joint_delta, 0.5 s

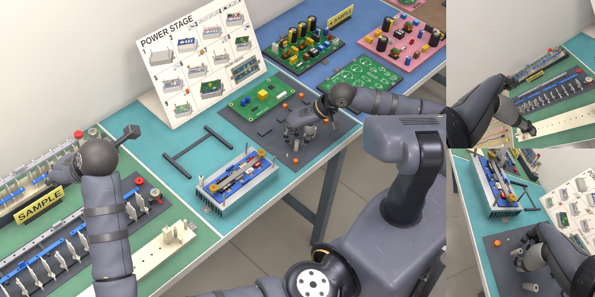R joints 42 61 -47 108 73 -59 -5, 520 -249 36, 0 0 -100, 74 67 0, 12, tips 15 28 124, 15 66 126, 6 44 74, -10 40 66, -22 39 60. L joints 98 67 -59 94 74 -97 30, 540 420 353, 0 0 -100, -99 -17 0, 96, tips 15 12 123, 21 -106 124, 4 -106 125, -13 -107 122, -28 -104 102. Torso joints 629. Base. Camera -208 688 1333, 49 -44 -75, -65 -76 1

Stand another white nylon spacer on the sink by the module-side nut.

R500500500500500500500488t500508500i501487500m500500500r500500499l500500500 B500500500
